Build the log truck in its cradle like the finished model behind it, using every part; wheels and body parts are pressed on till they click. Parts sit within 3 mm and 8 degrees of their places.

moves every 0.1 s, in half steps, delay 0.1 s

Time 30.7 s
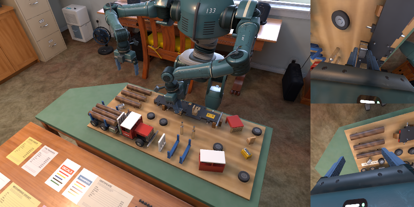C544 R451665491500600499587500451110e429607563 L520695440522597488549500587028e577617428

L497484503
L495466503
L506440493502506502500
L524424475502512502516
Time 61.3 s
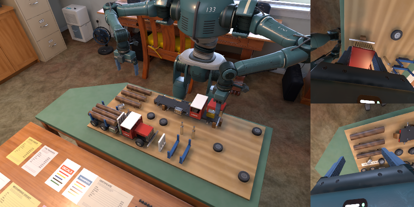C544 R451665491500600499587500451110e429607563 L566682426500600501448501414057e639607428

L496524501
L498512500
L500504500
hold
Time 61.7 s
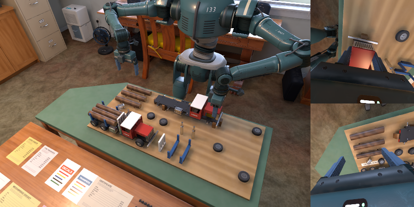C544 R451665491500600499587500451110e429607563 L564688427499600501452500412057e636610427

hold
hold
L497502503
L493506505
L493510505
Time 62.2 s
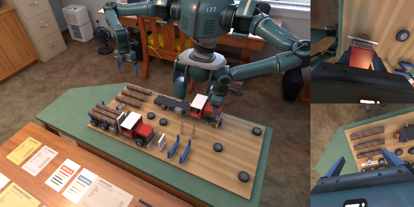C544 R451665491500600499587500451110e429607563 L564688428499600501452500412057e636610427

L495512503
L498514502
L500514500
L500510500
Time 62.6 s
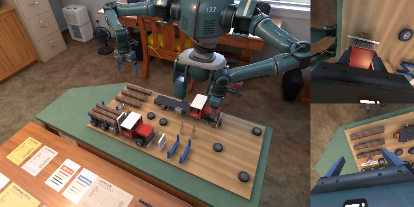C544 R451665491500600499587500451110e429607563 L563691428500600501452500412057e635612427

hold
hold
L500522500
L500534500e490510498
L500536500e490510498
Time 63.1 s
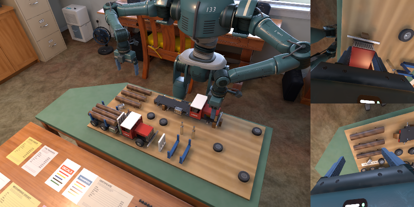C544 R451665491500600499587500451110e429607563 L563691428499600501452500412057e635612427

Le494510499
hold
hold
L500514500
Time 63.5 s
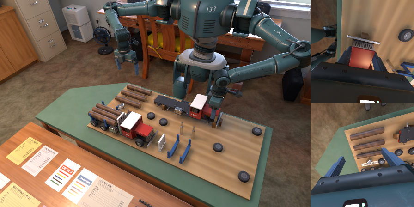C544 R451665491500600499587500451110e429607563 L563691428499600501452500412057e634611426

L500496500
L500492500
hold
hold
